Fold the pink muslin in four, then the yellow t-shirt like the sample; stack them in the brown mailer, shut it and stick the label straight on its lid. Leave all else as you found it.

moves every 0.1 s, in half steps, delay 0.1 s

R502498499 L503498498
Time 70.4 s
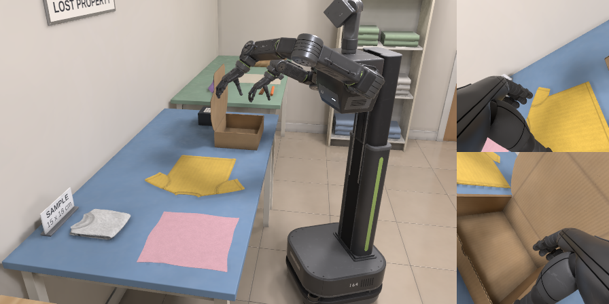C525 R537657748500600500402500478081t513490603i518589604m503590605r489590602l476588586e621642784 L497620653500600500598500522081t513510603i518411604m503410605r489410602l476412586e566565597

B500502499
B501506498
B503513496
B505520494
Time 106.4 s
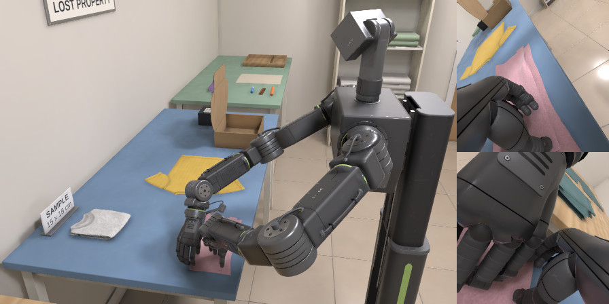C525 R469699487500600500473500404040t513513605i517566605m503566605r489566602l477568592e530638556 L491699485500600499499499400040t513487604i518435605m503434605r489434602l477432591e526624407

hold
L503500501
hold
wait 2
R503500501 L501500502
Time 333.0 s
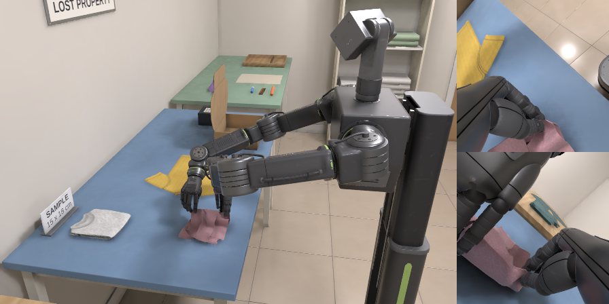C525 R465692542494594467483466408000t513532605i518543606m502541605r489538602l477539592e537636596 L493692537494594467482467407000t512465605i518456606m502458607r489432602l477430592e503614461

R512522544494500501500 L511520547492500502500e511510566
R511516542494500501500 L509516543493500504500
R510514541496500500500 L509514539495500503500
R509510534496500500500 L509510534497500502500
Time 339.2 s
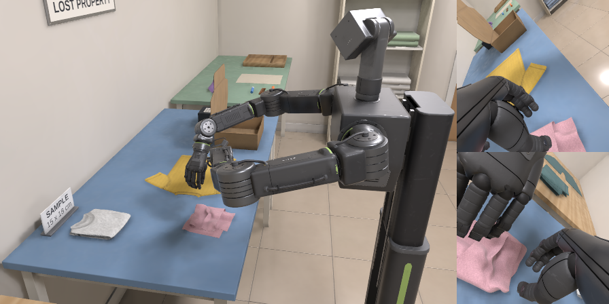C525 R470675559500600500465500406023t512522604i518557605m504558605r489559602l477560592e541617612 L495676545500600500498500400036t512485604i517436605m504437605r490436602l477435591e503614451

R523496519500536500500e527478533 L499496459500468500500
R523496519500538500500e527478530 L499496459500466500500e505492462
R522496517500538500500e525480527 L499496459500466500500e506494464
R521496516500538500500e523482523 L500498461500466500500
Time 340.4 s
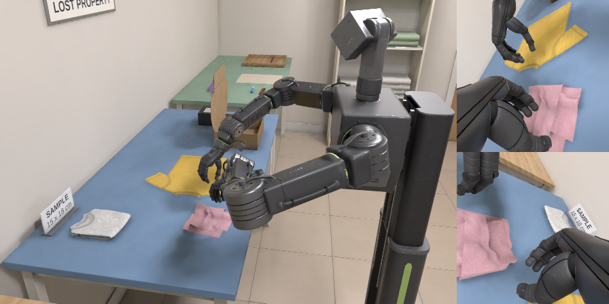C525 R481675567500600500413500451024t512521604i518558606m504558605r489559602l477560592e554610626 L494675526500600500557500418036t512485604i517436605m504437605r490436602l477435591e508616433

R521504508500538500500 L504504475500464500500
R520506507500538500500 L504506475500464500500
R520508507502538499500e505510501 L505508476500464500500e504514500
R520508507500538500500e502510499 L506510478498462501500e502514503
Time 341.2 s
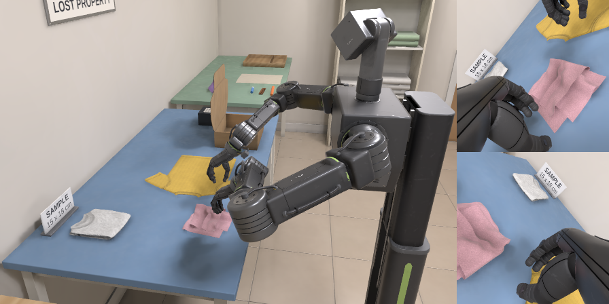C525 R487678570501600500400501496024t512521604i518558606m504558605r489559602l477560592e558614627 L495678518500600500588500452036t512485604i517436605m504437605r490436602l477435591e510623431

R520514502500536500500 L507514484498466501500e490492518
R517512501502532499500 L506512487498468501500e486484520
R516510500502528499500 L508510490500474500500e482470529
R513510499502524499500 L508510490500476500500e478454529
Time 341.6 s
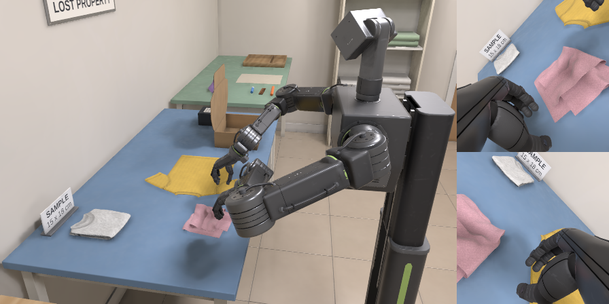C525 R490681571500600500402500518024t512521604i518558606m504558605r489559602l477560592e557617626 L496681515500600500596500471036t512485604i517436605m504437605r490436602l477435591e509622434

R512508500500520500500 L507506491500482500500e480452533
R509506499500514500500 L505506492500486500500e485462525
R506502499500508500500 L502502496500492500500e491478517
R503500498500504500500 Le496490509
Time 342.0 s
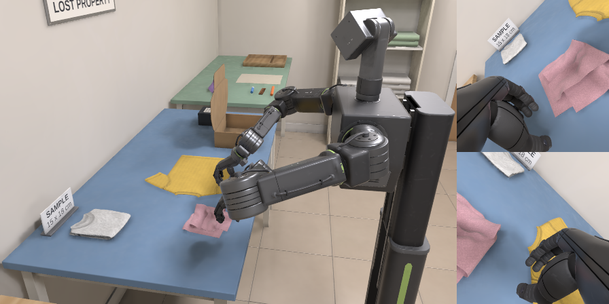C525 R492682571500600500404500529024t512521604i518558606m504558605r489559602l477560592e556619625 L497682514500600501598501482036t512485604i517436605m504437605r490436602l477435591e506615438

L501498497497498499500
hold
L502498499500500500500
hold
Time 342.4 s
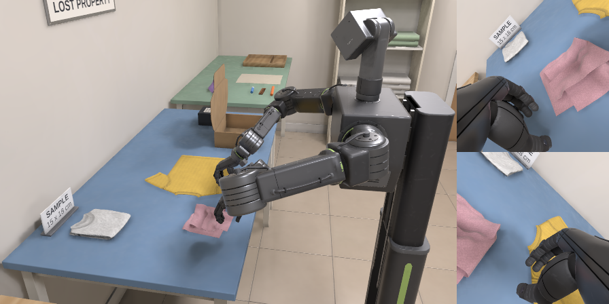C525 R492682571500600500405500530024t512521604i518558606m504558605r489559602l477560592e556619625 L497682514500600500599500483036t512485604i517436605m504437605r490436602l477435591e505613440

hold
B500498500
B501492500
B503483500
B504473499
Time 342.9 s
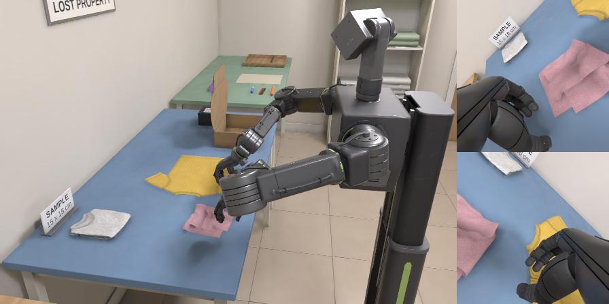C525 R492682572500600500405500530024t512521604i518558606m504558605r489559602l477560592e556620626 L497682516500600500598500483036t512485604i517436605m504437605r490436602l477435591e505613441

B505463499
B506455499
B507449499
B507444499
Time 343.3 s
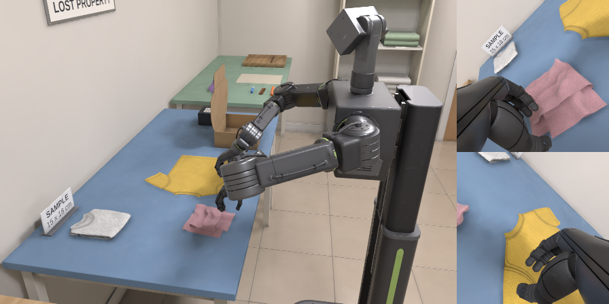C525 R493682591501600500405500530024t512521604i518558606m504558605r489559602l477560592e557619642 L497682534500600500598500482036t512485604i517436605m504437605r490436602l477435591e506613457

L502500499 B508440499
B508438498
R503500501 B509437498
B509438499
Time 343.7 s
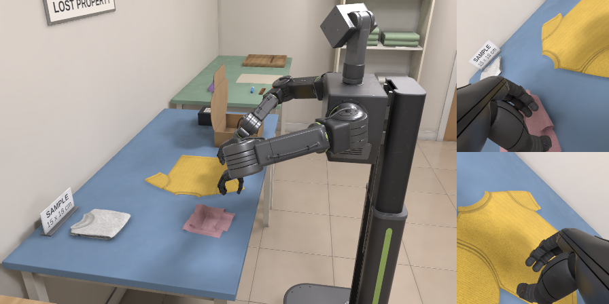C525 R494682618501600500405500531024t512521604i518558606m504558605r489559602l477560592e559619668 L498682561500600500598500482036t512485604i517436605m504437605r490436602l477435591e507613483

B508441499
B507445499
B507450499
B506456499
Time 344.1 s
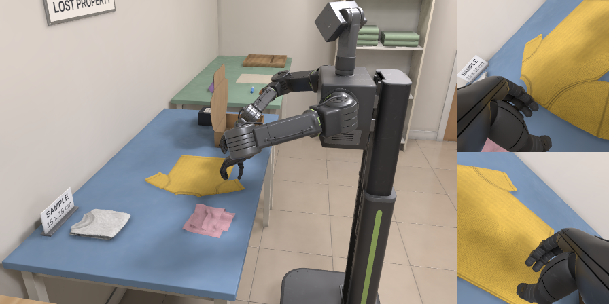C525 R496682644500600500405501531024t512521604i518558606m504558605r489559602l477560592e560620695 L500682588500600500598500482036t512485604i517436605m504437605r490436602l477435591e507613510

B505464499
B503474499
B502484500
B501493500
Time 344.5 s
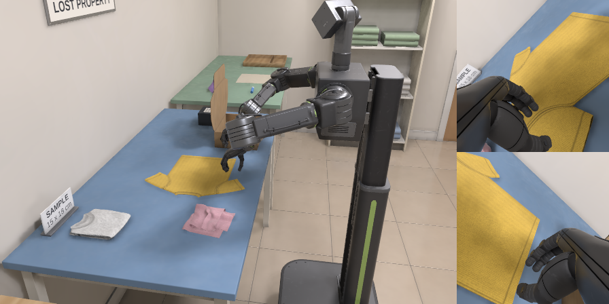C525 R497683659501600500405501531024t512521604i518558606m504558605r489559602l477560592e561620711 L500682603500600500598500481036t512485604i517436605m504437605r490436602l477435591e508613526

hold
hold
hold
hold
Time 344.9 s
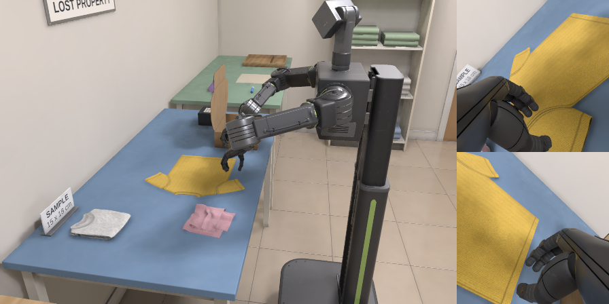C525 R496682659500600500405500531024t512521604i518558606m504558605r489559602l477560592e561620713 L500682602500600500598500481036t512485604i517436605m504437605r490436602l477435591e508613528

R502508503 L501508502e499498505
R501518506 L501518502e497498511
R502532508 L498532501e495496519
R502540511501500502500 L498540501e494496529
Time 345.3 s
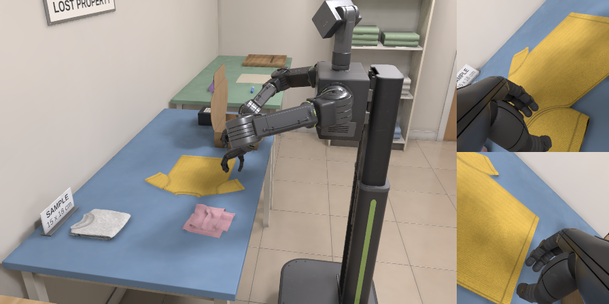C525 R497684660501600500405501531024t512521604i518558606m504558605r489559602l477560592e562620713 L500685603500600500598500481036t512485604i517436605m504437605r490436602l477435591e508613529

R502544511 L499544503e493496532
R502546508499500503500 L499544503501498502500e496508525
R500546504 L500544500e500516519
R503546501 L501546497
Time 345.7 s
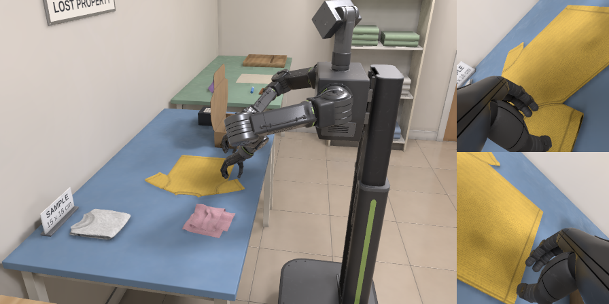C525 R496693662500600500405500531024t512521604i518558606m504558605r489559602l477560592e563623712 L500692604499600500598501482036t512485604i517436605m504437605r490436602l477435591e507613534

R502540499 L502540499
R503532498 L502532499
R502518499 L502520499
R502508499
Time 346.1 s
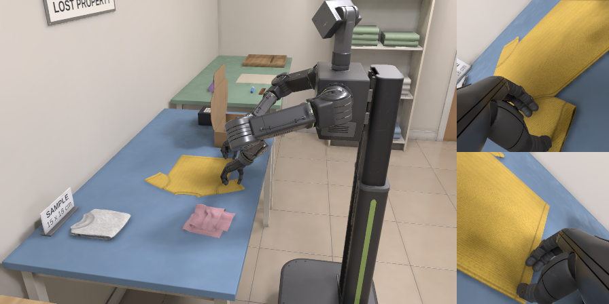C525 R496699662499600500405500531024t512521604i518558606m504558605r489559602l477560592e563627711 L500699604499600500598501482036t512485604i517436605m504437605r490436602l477435591e507617536

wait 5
R500498500
hold
hold
hold
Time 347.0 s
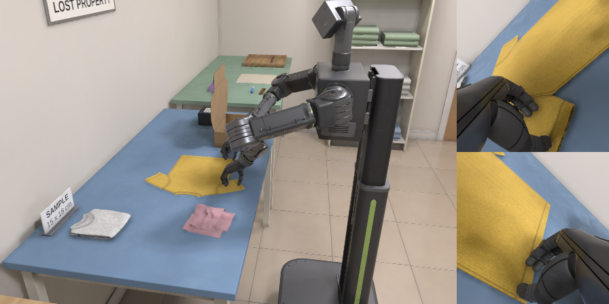C525 R496700662499600500405499531024t512521604i518558606m504558605r489559602l477560592e563627711 L500700604499600500598501482036t512485604i517436605m504437605r490436602l477435591e508618536

R502500499
L502500499
R502502499 L502502499
R501502497
hold
L502500499
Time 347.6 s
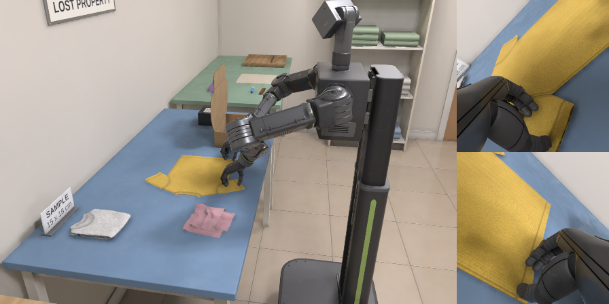C525 R496701662499600500405499531024t512521604i518558606m504558605r489559602l477560592e562628711 L500700604499600500598501482036t512485604i517436605m504437605r490436602l477435591e508619536

R502502499 L502502499
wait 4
Ri500501500 L501502497
R502502499 Lt501500500
hold
Rm499500500 L502502499
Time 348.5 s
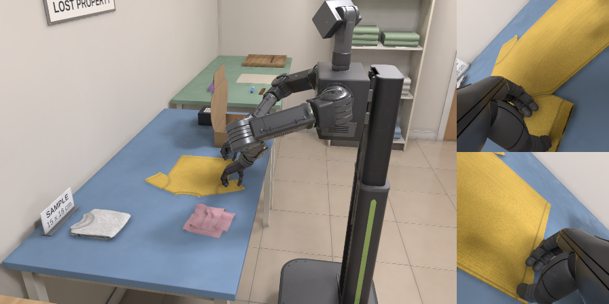C525 R496701662499600500405499531024t512521604i517558605m504558605r489559602l477560592e562628711 L500701604499600500598501482036t513485604i517436605m504437605r490436602l477435591e508619536

Rt501500500 Li501501500
Lm499500500
R502502499
hold
Ri501501500m500501500
Rt500505500i500495500m501496500r500495500l500495500 L499502498t500495500i500505500m500505500r500505500l500506500
R498502501 L497502499
R496504500i500495500m500496500r500495500l500495500 L495502499i500505500m501505500r500505500l500506500
R494504501t500504500i500495500m500496500r500495500l500495500 L493502500t500496500i500505500m500505500r500505500l500505500
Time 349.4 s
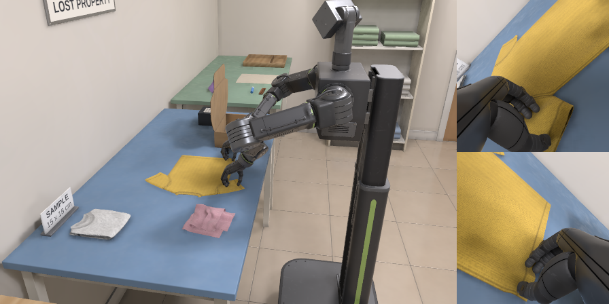C525 R496701662499600500405499531018t513524604i518554605m504555605r489555602l477556592e562628710 L499701604499600500598501482029t513482604i518440605m503440605r490440602l477439591e508619536

R494502501t500504500i500495500m500496501r500495500l500495500 L493502500t500496500i500505500m500505500l500505500
R494502501t500504500i500495500m500496501r500495500l500495500 L493504500t500496500i500505500m500505500r500505500l500505500
R494504501t500505500i500494500m500496500r500495500l500494500 L493504500t500495500i500506500m500505500r500505500l500504500
R497504502t500505500i500495500m500495500r500495500l500494500 L493502500t500495500i500506500m500505500r500505500l500504500
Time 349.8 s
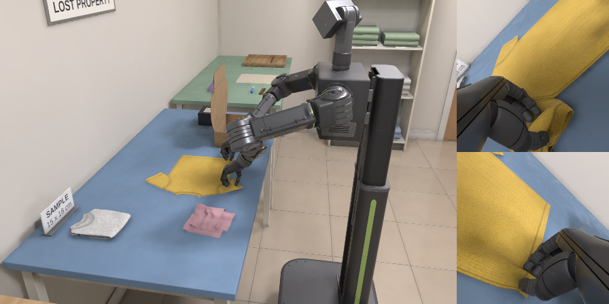C525 R495701663499600500405499531009t513528605i517549605m503549605r489549602l477550592e562628710 L498701604499600500598501482020t512479605i518446605m503446605r490445602l477445591e508619536

R497502502t500505500i500494500r500495500l500494500 L493502500t500495500i500506500m500505500r500505500l500504500
R497502502t500506500i500494499m500496501r500495500l500494500 L493504500t500495500i500506500m500505500r500505500l500504500
Rt500507499i500494498m500495500r500495500 L496504500t500495500i500506500m500505500r500505500l500504500
Rt500503499m500495500r500495500 L496502500t500494500i500506499m500505500r500505500l500504500
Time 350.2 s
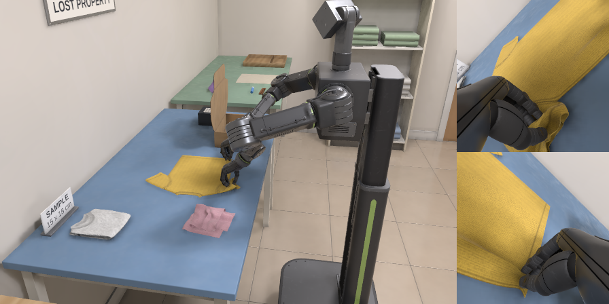C525 R494701663499600500405499531001t513530606i518543606m503544605r489543602l476543592e561628710 L497701604499600500598501482008t512474605i518453606m503453605r490451602l477450591e508619536

R500504500t500505499i500497499 L496502500t500494500i500507498m500505500r500505500l500504500
Rt501520493i499492497m500497498 L495504499t500494500m500505500r500505500l500504500
Rt504533485i498485493m501494496 Lm500506500r500505500l500504500
Rt506541476i497480489m501491494 L499504498t502483494i498507497m501504498r500504500l500505500
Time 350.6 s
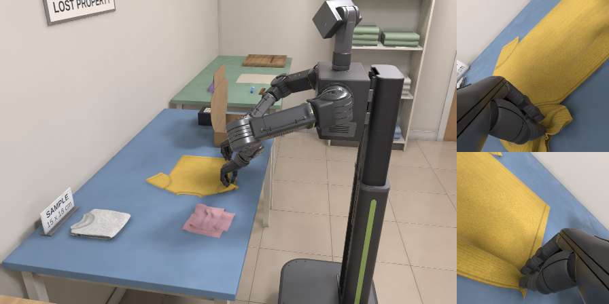C525 R493701663499600500405499531000t513531606i518542606m503541606r489538602l476540592e561628710 L496701605499600500598501482000t512470606i518459605m503458606r490457602l477455592e508618536

Lt504469485i497515493m501508495r500503500
Lt506460477i497521489m501510493
Rt505538477i497479489
hold
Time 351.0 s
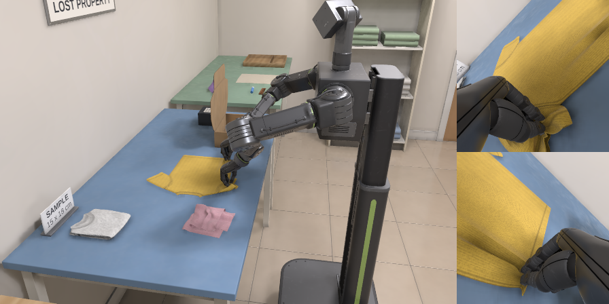C525 R493701663499600500405499531000t513534605i518543606m503541605r489538602l476540592e561628710 L495701605499600500598501482000t512468605i518459605m503459605r490462602l477460592e508618536

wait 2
L501502497
R501500502 L499498498
R500498500501502497500 L497492499499500498500
R498494501500502496500 L496484500498500497500
R497490502 L496476500499500494500
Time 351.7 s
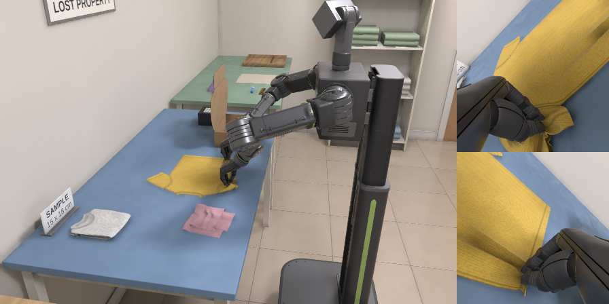C525 R493701663500600500405500531000t513534605i518543606m503541605r489538602l476540592e561628710 L495700605500600500598500482000t512467605i518458605m504459605r490462602l477460592e507618536

R497488502500500496500 L496474500499500494500
R498486501499500494500 L494472501499502494500
R497486499 L493472500
R497488499499500494500 L493474500499500494500
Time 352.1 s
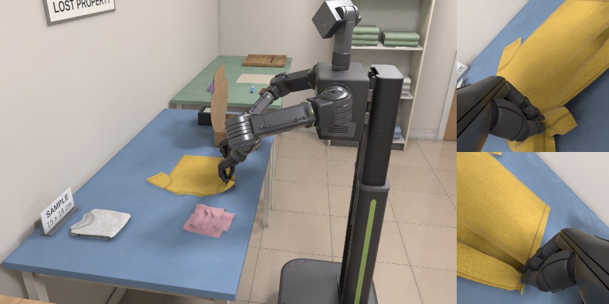C525 R493699663503600499405504531000t513534605i518543606m503541605r489538602l476540592e561626710 L494696605504600499598496482000t512467605i518458605m504459605r490462602l477460592e507615535

R497490499 L493476500
R497492499500502496500 L496482500500500496500e497480502
L497488499e498488501
R502496499 Le499492505
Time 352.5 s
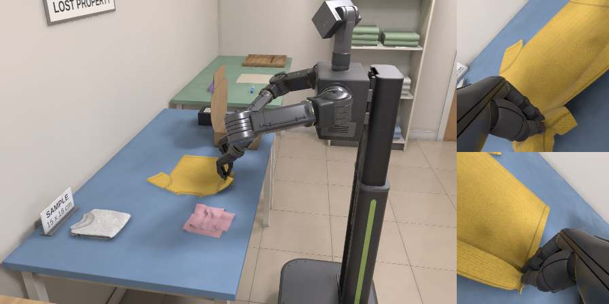C525 R492697664506600498406506532000t513534605i518543606m503541605r489538602l476540592e560625710 L492692605506600499598494482000t512467605i518458605m504459605r490462602l477460592e506612534

hold
hold
hold
R499498498499498498500 L497494499499500498500
R499496498498498497500 L493486500500500496500
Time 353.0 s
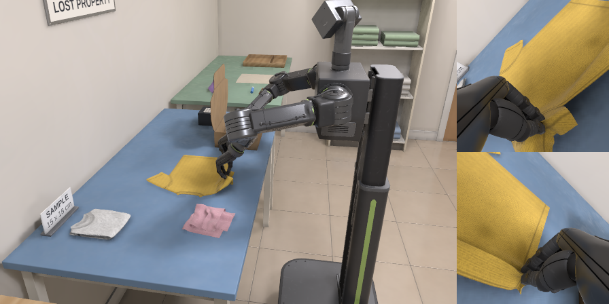C525 R492697664507600498406507532000t513534605i518543606m503541605r489538602l476540592e560625710 L492692605507600498598493482000t512467605i518458605m504459605r490462602l477460592e506610534

R497494499497498495500 L487478501499500494500
R497494499496500493500 L480474502500500493500
R496494500497500490500 L474472504499500491500
R495494499496500489500 L468474505498500489500
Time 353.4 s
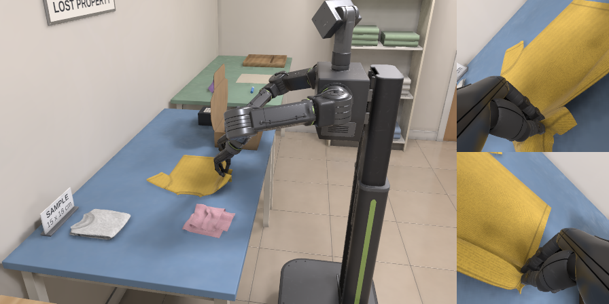C525 R491696664509599497406510531000t513534605i518543606m503541605r489538602l476540592e559624710 L490689606510599498598490482000t512467605i518458605m504459605r490462602l477460592e506608534

R493492500496498489500 L462478506497500488500
R491492501496498489500 L457484507497500488500
R489494502496500486500 L455490506499500487500
R489496502496500486500 L455492506499500487500
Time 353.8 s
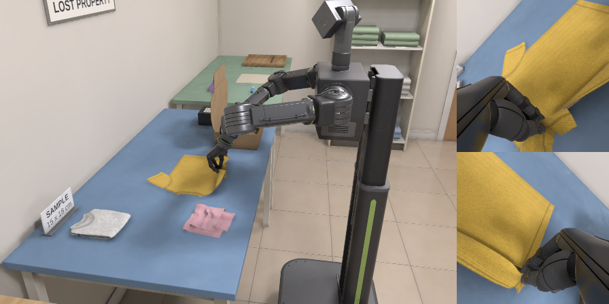C525 R490695664516598494406517530000t513535605i518543606m503541605r489538602l476540592e557623709 L484685607517598496597482482000t512467605i518458605m504459605r490462602l477460592e506605535

R489496502496500486500 L453496507499500487500
R488496500496500489500 L456500508497500488500e497502530
R489498502496500489500 L456508508497500488500e497508534
R489502502496500489500 L457516507497500488500
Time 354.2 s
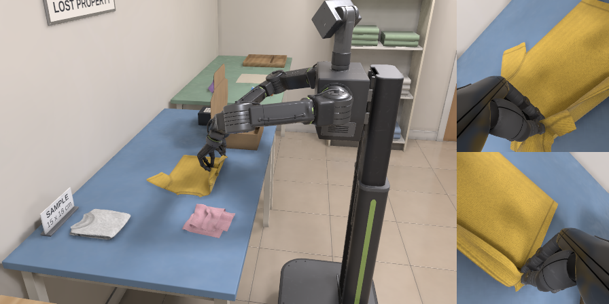C525 R488695664525597492408526530000t513535605i518543606m503541605r489538602l476540592e555622707 L475684608526596495595474482000t512467605i518458605m504459605r490462602l477460592e505605538

R489504502497500488500 L459524506497500488500
R490504499497500488500 L463530504498500489500
R491504501496500489500 L468534505498500489500
R493506500496500489500 L473534502499500491500
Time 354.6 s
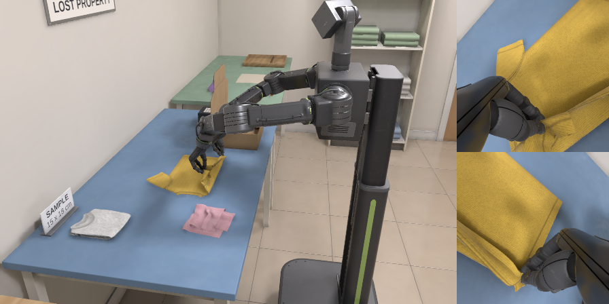C525 R486696664532594489411534529000t513535605i518543606m503541605r489538602l476540592e552622705 L468688610534594493592466483000t512467605i518458605m504459606r490462602l477460592e505609545

R493506500497500490500 L480534502499500491500
R494506501498500492500 L485532502500500493500
R496506500499500494500 L488526500499498494500
R497504499500500496500 L493522500
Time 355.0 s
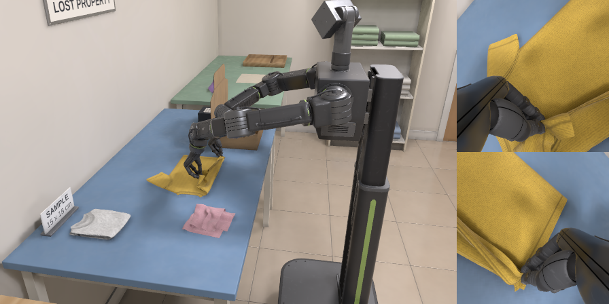C525 R485697665538592487413540528000t513535605i518543606m503541605r489538602l476540592e550623703 L464694610540591493590460483000t512467605i518458605m504459606r490462602l477460592e506615550

L496512498499500498500
R502500499
R502500499500500500500 L502500499
hold
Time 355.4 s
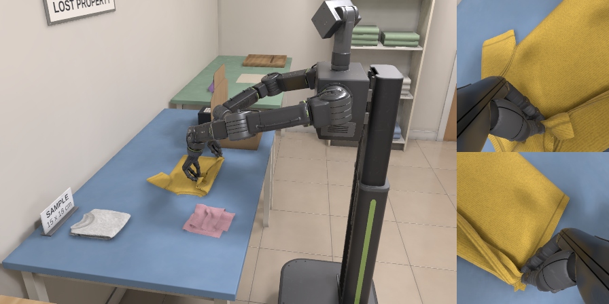C525 R484698665540591487414542528000t513535605i518543606m503541605r489538602l476540592e549623702 L463697611542591492589458483000t512467605i518458605m504459606r490462602l477460592e507618553

hold
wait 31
Rt504531482i497482491m501494496r500502500l500501500 Lt505468482i497518491m500508495r500498500l499498501
Rt502513493i499495497m500503499r500507500l498507501 Lt502485492i499504497m500498498r500493500l498493501
Rt500493499i499510500m500511500r500514500l499515501 Lt501505499i499490500m500486501r499485500l499485501
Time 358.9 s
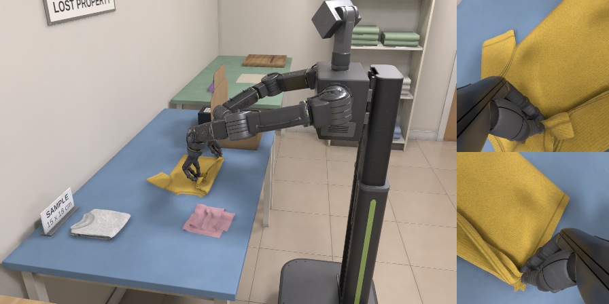C525 R484698665540591487414542528000t513535605i519544606m504542605r489539602l476541592e549623702 L463697611541591492589458483000t512466605i519458606m503459605r490461602l477459592e507618553

Rt500486500i499510499m499511500r500515500l501515500 Lt500512500i499486501m501489500r500485500l500485500
Rt500484501i499512499m500513501 Lt501515501i499486499m501487500l501489499
Rt500490501i500507500m500507501r500506500 Lt500510501i500493500m500494500r500494500
Rt500497500i500503500l500503499 Lt500503500m500497500r500497500l501497499
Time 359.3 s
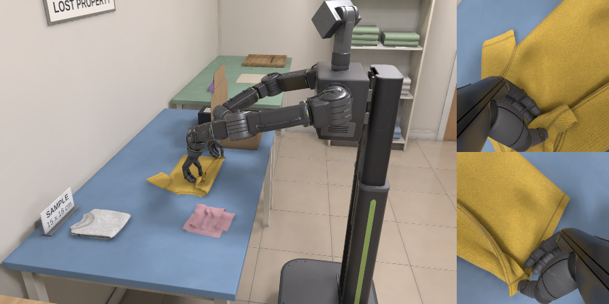C525 R484698665540591487414542528021t513523604i518556605m503556605r489555602l477557592e549623702 L463697611542591492589458483021t513477604i517443605m504444605r489445602l476443592e507618553

Li500501500
R502498499501500502500t500501500m500499500 L501498497501500502500
R499496498502500503500e496496498 L499498498500500504500
R496496498502500508500e497494499 L495496499501498509500
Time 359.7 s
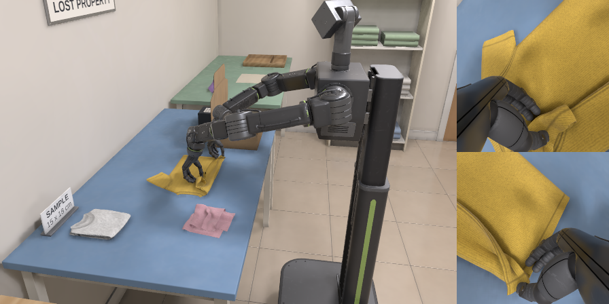C525 R484698665540591487414542528023t513522604i518557605m503557605r489557602l477559592e549623702 L462697611541591492589458483023t513478604i517443605m503443605r489443602l477441591e507618553

R492496498503502512500 L490496499503498512500
R487498501505500516500 L484496500503500517500
R480496502506500518500 L480496502504500519500
R476496503506500518500 L477496504504500519500
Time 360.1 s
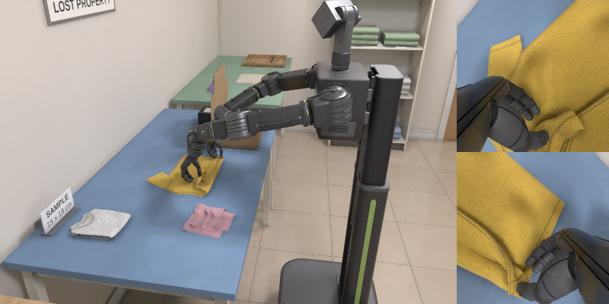C525 R482698665533594489411535529022t513522605i518557605m503556605r489557602l477559592e549623702 L460697611534594494592466483023t513478604i517443605m503443605r489443602l477441591e507617552

R474496504506500518500 L477496504504500519500
R480496502507500519500 L480494502504500519500e499492503
R491492501507500519500 L487490501504500519500
R499484498506500518500 L491482501504500519500
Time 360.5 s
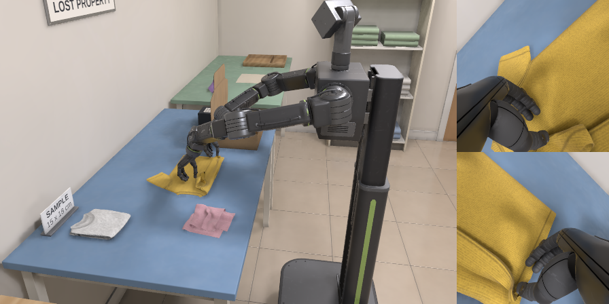C525 R477697666522597492408524530022t513522605i518557605m503556605r489557602l477559592e549623702 L455697612523597496596476483023t513478604i517443605m503443605r489443602l477441591e507616552

R503472498506500518500 L496474500504500519500
R503468498505500516500 L499472498503500517500
R503470498505500513500 L501474497503500512500
R503478498 L503482498502500508500
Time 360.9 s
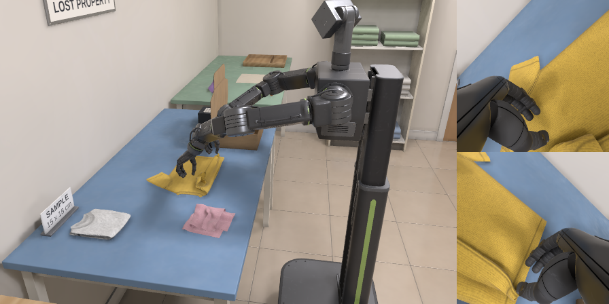C525 R477693666512599496406513531022t513522605i518557605m503556605r489557602l477559592e551622704 L453693612512599498598487482023t513478604i517443605m503443605r489443602l477441591e506613550

hold
hold
hold
Rt500499500m500501500r500501500 Lt500501500i500499500m500499500r500499500l500499500
R501500497499500503500t500494500i500506500m500506500r500507500l500506500 L504494495499500503500t500506500i500493500m500494500r500493500l500494500
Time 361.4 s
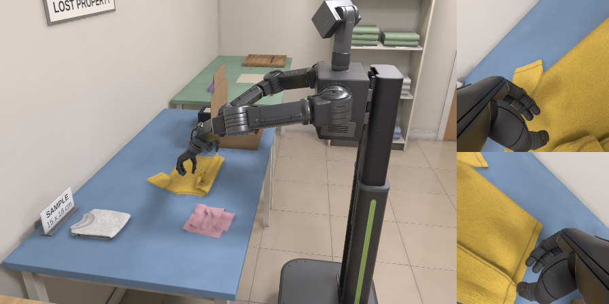C525 R477691666510599497406511531022t513522605i518557605m503556605r489557602l477559592e552621705 L454691612510599499598490482023t513478604i517443605m503443605r489443602l477441591e506611548

R500500496t500488500i500511500m500512500r501510500l501509500 L509492492500500507500t500512500i500488500m500488500r500489500l500491500
R499502494500500504500t500484500i500516500m500515500r501512500l501513500 L516488488501500513500t500513500i500487500m500487500r500489500l500487500
R498502492503500505500t500483500i500516500m500516500r500514500l501513499 L522488487502500515500r500491500
R497504490503502505500r500513500 L525488483504500519500t500505500e498488473
